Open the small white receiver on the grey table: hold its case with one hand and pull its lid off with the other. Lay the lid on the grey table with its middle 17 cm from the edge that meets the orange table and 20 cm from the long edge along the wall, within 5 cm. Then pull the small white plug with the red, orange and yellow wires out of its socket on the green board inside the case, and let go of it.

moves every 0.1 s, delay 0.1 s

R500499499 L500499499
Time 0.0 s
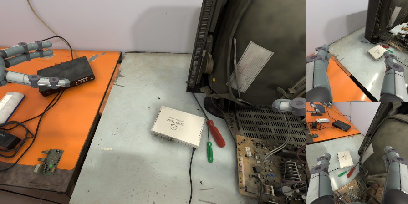C552 R557539292442544569562470572126t500425646i512574647m488574647e635590223 L438556322576536554556505417126t500575645i512426647m488426647e379611238

R498496493499498500500 L506497497499501501500
R495492484498494500500 L515495493496503503500
R491487474497489499500 L526493489492504505500
R487483465495486499500 L536492486489505507500
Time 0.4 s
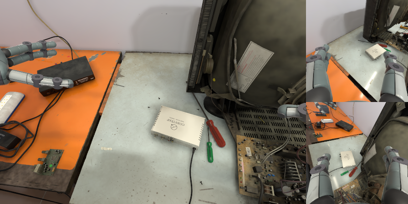C552 R555537288439546564558471576126t500425646i512574647m488574647e635589224 L443555321577540550554503416126t500575645i512426647m488426647e377608240

R483481459493484499500 L543493484486504508500
R482481457492484498500 L546496484485502508500e483454538
R482481456491485498500 L546500485485499507500e492458540
R481480455489486498500 L545503486486497507500e503464544
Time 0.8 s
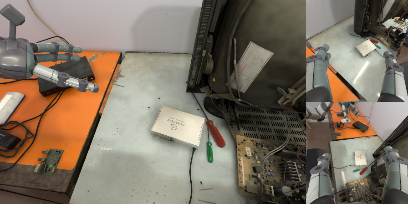C552 R548530271428553544539478589126t500425646i512574647m488574647e639578228 L461554315573558537550492414126t500575645i512426647m488426647e368591253

R481483460488489497500 L541507488487496507500e513476543
R483486466488494496500e512451490 L537509490489495506500e521486540
R484488471488497496500e506458497 L533511492491494505500e525493536
R486491475487501495500e498468517 L534516492491493506500
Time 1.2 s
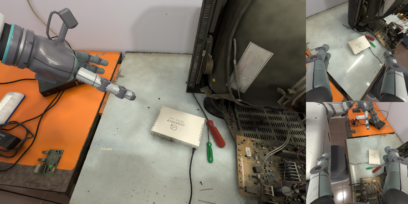C552 R541524255427563526527493596126t500425646i512574647m488574647e644558226 L477558310564571530558482420126t500575645i512426647m488426647e372580270

R487494481487504494500 L536522494491492507500
R489498487487508493500 L538528495491490508500
R491500492488510492500 L535531496492489508500
R493501495489512492500 L531534497494489508500
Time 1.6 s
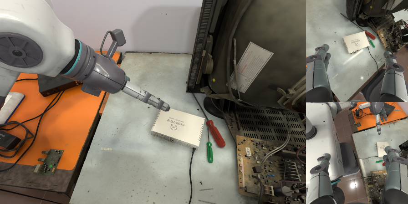C552 R536523248435574518535508593126t500425646i512574647m488574647e642545234 L492569308552581528570479431126t500575645i512426647m488426647e386578284

R494502498490513492500 L528537498496490508500
R495504502491513493500 L526538500497490508500
R496505504491513492500 L524539501497490508500
R497505505491513492500 L522541502498490508500e529513507
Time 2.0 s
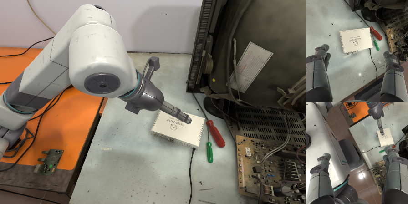C552 R534525248447583517553516583126t500425646i512574647m488574647e638535243 L504586308537588529581484444126t500575645i512426647m488426647e400580292

R497505506492514492500 L520542502499490508500
R498506507492514492500 L518542502500491508500e524507506
R499506508493514492500 L517542503500491508500e521498508
R499505508494511494500 L513535503500493507500e517498505
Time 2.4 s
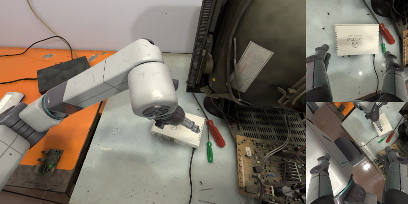C552 R534527251462591515571519568126t500425646i512574647m488574647e633528248 L512605309521592532590494457126t500575645i512426647m488426647e412584295

R499503505496508495500 L509525502501495505500
R499502502497505497500 L505515500
R498500500499502499500 L501505500
hold
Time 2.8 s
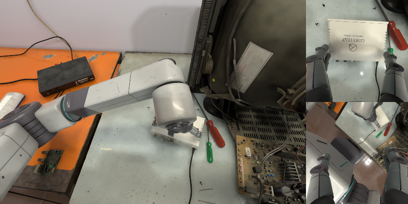C552 R534530254468594513579518559126t500425646i512574647m488574647e631525251 L516615310513593533593500462126t500575645i512426647m488426647e418584296

hold
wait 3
R498497498 L499497498
hold
R498498498
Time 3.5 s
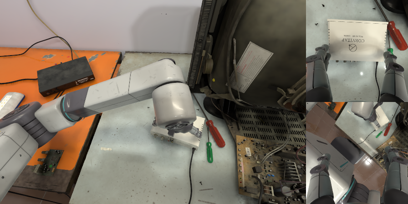C552 R534529254468594513579518559126t500425646i512574647m488574647e630525251 L516615310514593533593500462126t500575645i512426647m488426647e417584296

L499499499
hold
Lt500501500i500499500m500499500
Lt500506497i500494497m500494497
Lt500515490i500484491m500484491
Lt500523483i500477485m500477485
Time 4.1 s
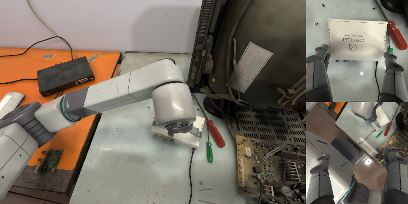C552 R534529253468594513579518559126t500425646i512574647m488574647e630525251 L516614310514593533593500462126t500577645i512424646m488424646e417584296

Lt500521483i500478485m500478485
Li500485489m500485489
hold
hold
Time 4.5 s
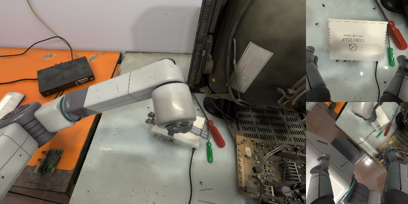C552 R534529253468594513579518559126t500425646i512574647m488574647e630525251 L516614310514593533593500462126t500600627i512400631m488400631e417584296

hold
L500505502496499501500
L501511505492499503500
L502518508489499504500
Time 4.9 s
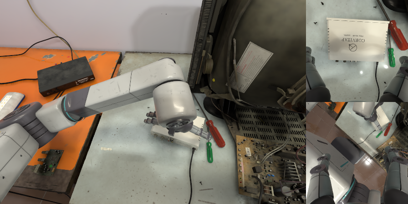C552 R534529253468594513579518559126t500425646i512574647m488574647e630525251 L516616311512595530593500463126t500602626i512398629m488398629e418585296

L502520509488500505500
L502519508489500505500
L502514505491500503500
L500510503493500502500
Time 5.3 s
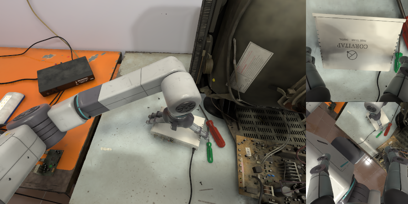C552 R534529253468594513579518559126t500425646i512574647m488574647e630525251 L517625314505599514593500463126t500602626i512398629m488398629e422587296

L500506502495500502500
hold
L499500500
hold
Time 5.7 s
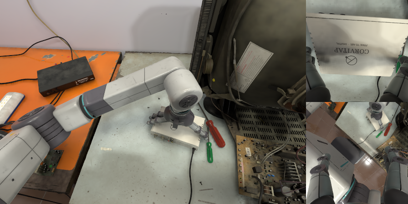C552 R534529253468594513579518559126t500425646i512574647m488574647e630525251 L517627315503600508593500463126t500602626i512398629m488398629e425587296

Lt500495505i500506504m500506504
hold
Lt500495504i500506503m500506503
Lt500498501i500505503m500505503
L499499499i500505503m500499500
Lt500494504i500502502m500503502
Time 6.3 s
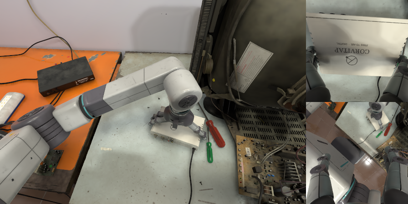C552 R534529253468594513579518559126t500425646i512574647m488574647e630525251 L517627315503600508593500463126t500598629i512405633m488403632e424587296

Lt500484510i500510506m500512507
Lt500474514i500519510m500522512
Lt500472514i500522511m500523512
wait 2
R491497508499504500500 L494500498500502500500t500473513m500522511
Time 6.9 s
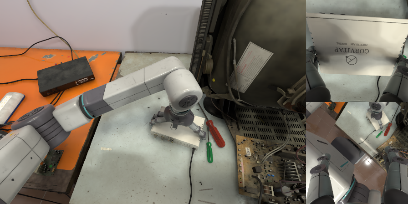C552 R534529253468594513579518559126t500425646i512574647m488574647e630525251 L517627315503600508593500463126t500595631i512407634m488406634e425587296

R481495518498509499500 L489500497500504500500
R471493529497514498500e475480521 L483500496500507500500
R464493535497516497500 L479500495500509500500
R461496536495518497500 L477500495500512500500
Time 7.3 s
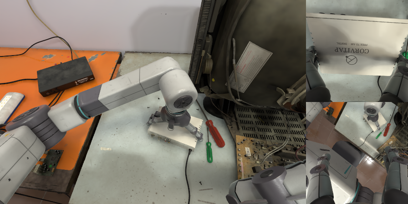C552 R527528260471595514585519549126t500425646i512574647m488574647e624519257 L514627314504600508591500458126t500595631i512407634m488406634e420587295

R462499531494517496500 L478500495500513500500
R462505526493516495500 L480500494500514500500
R463512520492515494500 L482500495500515500500
R465522515491514493500 L484500496500515500500
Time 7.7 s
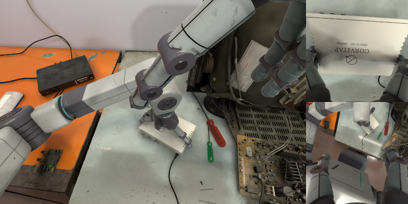C552 R512527274481598511595516525126t500425646i512574647m488574647e608510267 L506626312505600507582500443126t500595631i512407634m488406634e411586294

R468531510491514493500e466497517 L485500497500515500500
R475540505494514494500 L487500497500515500500
R481546501497514495500 L489500497500515500500
R488551500501513497500 L491500498500515500500
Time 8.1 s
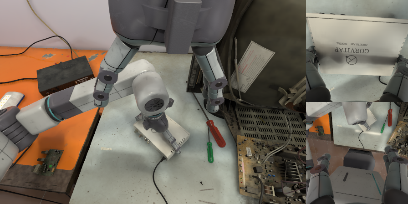C552 R499541279493600501600507503126t500425646i512574647m488574647e594509274 L500627311507600506567500426126t500595631i512407634m488406634e405584292

R494553501506512499500 L492500499500515500500
R500552502511511500500 L494500499500515500500
R503550503514510501500e504504500 L496500499500514500500
R505549504516508501500e502501499 L497500500500512500500
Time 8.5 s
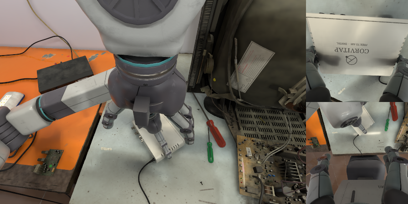C552 R496563281497600509599505485126t500425646i512574647m488574647e591513278 L496627310508600505550500414126t500595631i512407634m488406634e400582291

R507544506517506501500 L498500500500509500500
R508542507518505501500
R508538507519503501500
R508535507519501500500
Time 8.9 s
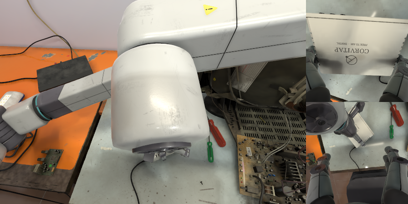C552 R499583284498594534597511477126t500425646i512574647m488574647e591512278 L495626310508600503539500408126t500595631i512407634m488406634e399582291

R508534507519499499500
R508532507519497498500
R508529506519495498500e476499506
R508526505518493497500e474500506
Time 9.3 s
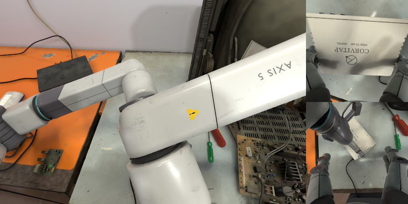C552 R502598288498581558597515482126t500425646i512574647m488574647e584512280 L495626310508600503539500408126t500595631i512407634m488406634e399582291

R508523503516491496500e474503506 Lt500474513m500523512
R508522502515490495500e474504506
R507518501514489494500
R506516500513488493500
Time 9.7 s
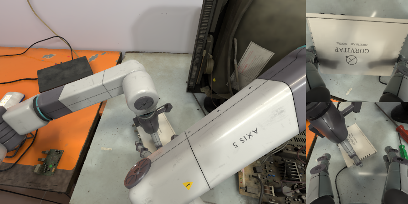C552 R505609291494565575599513497126t500425646i512574647m488574647e573513283 L495627311508600503539500408126t500595631i512407634m488406634e399582291

R505514499511487493500
R504511498509489494500
R504507498506493496500
R502503499503496498500
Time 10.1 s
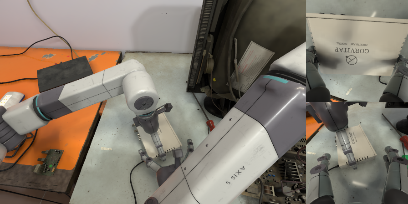C552 R507615291485553583599502516126t500425646i512574647m488574647e563514284 L495627311508600504539500408126t500595631i512407634m488406634e399582291

hold
hold
hold
hold
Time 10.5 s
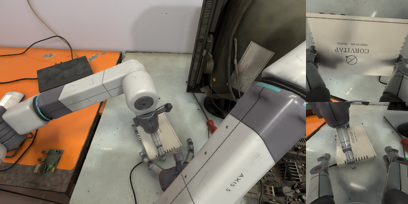C552 R507616291483551584598500520126t500425646i512574647m488574647e562514284 L495627311508600504539500408126t500595631i512407634m488406634e399582291

R501499499
R502499499
hold
R502499500
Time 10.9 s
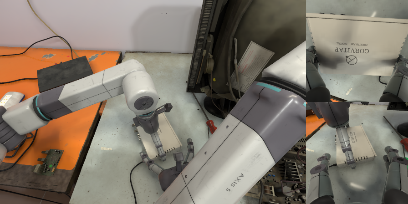C552 R507616291483552584598500520126t500425646i512574647m488574647e562514284 L495627311508600504539500408126t500595631i512407634m488406634e399582291

hold
hold
hold
R498505501
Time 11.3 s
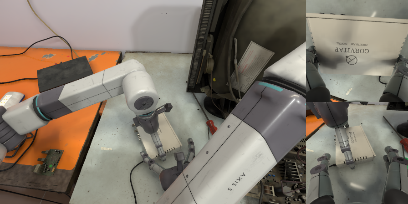C552 R508616291483552584598500520126t500425646i512574647m488574647e562514284 L495627311508600504539500408126t500595631i512407634m488406634e399582291

R497510503501500499500
R496514505
R496515506
R497513506
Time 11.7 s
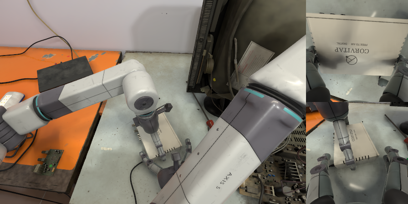C552 R506621293484551584598499520126t500425646i512574647m488574647e559518285 L495627311508600504539500408126t500595631i512407634m488406634e399582291

R498510505
R499507504
R499505502
R500502500
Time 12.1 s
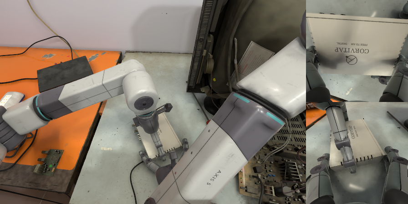C552 R505625296484551585598499520126t500425646i512574647m488574647e558522287 L495627311508600504539500408126t500595631i512407634m488406634e399582291

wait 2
Rt500503500i500497500m500497500
Rt500505500i500495500m500495500
R500499500
Rt500504500i500496500m500496500
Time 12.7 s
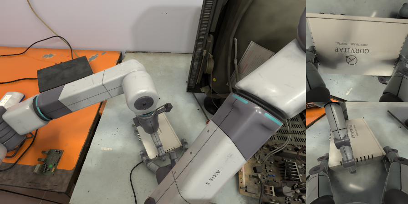C552 R505626296484551584598499520124t500429646i512570647m488570647e557522287 L495627311508600504539500408126t500595631i512407634m488406634e399582291

Rt500504500i500496500m500496500
hold
Rt500506502i500495502m500495502
Rt500518504i500487503m500486503
Rt500529504i500478504m500477504
hold
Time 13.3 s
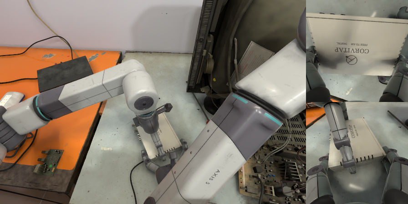C552 R505626296484551584598499520116t500433646i512565647m488566647e557522287 L495627311508600504539500408126t500595631i512407634m488406634e399582291

Rt500529502i500479503m500477503
Rt500527502i500482502m500479502
Rt500525502i500483502m500480502
Rt500523502i500485502m500482502 Lm500524512
Rt500500499i500502499m500500499
Ri500503499
hold
Rt500502500m500499500
hold
R501498498t500503500m500498501
R501498497
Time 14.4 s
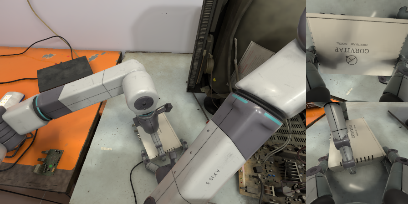C552 R505626296483551584598499520117t500432645i512566646m488567646e557522287 L495627311508600503538500408126t500595631i512407634m488406634e399582291

Rt500503501i500499501m500497501
Rt500503501
Rm500496501
Rt500504501
Rt500507502i500495501m500494502
Rt500516503i500488502m500488502 L501498499
Rt500525503i500481503m500480503 L501496499
Rt500527503i500481503m500478503 L501495499
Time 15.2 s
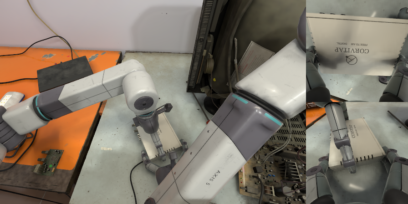C552 R505626296483551584598499520115t500434645i512564647m488566647e557522287 L495627311508600503538500408126t500595631i512407634m488406634e399582291

Ri500483503m500480503 L501492500500500500500
Rt500524502i500485502m500482502 L501492500
Rt500522502i500487502m500484502 L501490499
Rt500520502i500488502m500485502 L501488499
